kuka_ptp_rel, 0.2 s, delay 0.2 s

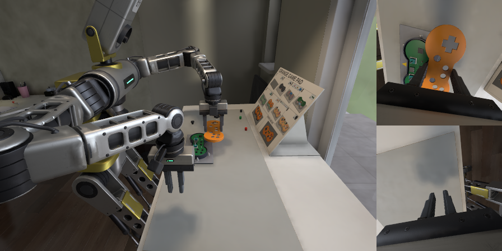R joints 114 84 -121 136 -94 83 -36, 292 -305 83, 0 0 -100, -100 5 0, 20. L joints 98 22 -104 99 -84 78 -17, 419 46 83, 0 -1 -100, 100 -5 0, 55. Torso joints 383. Base. Camera 370 -725 470, -7 90 -43, 100 4 -7

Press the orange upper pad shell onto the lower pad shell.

L: PTP_REL {A1 0.07, A2 -0.28, A3 0.04, A4 1.15, A5 -0.18, A6 -0.09, A7 1.44}
L: GRIP(45.3)
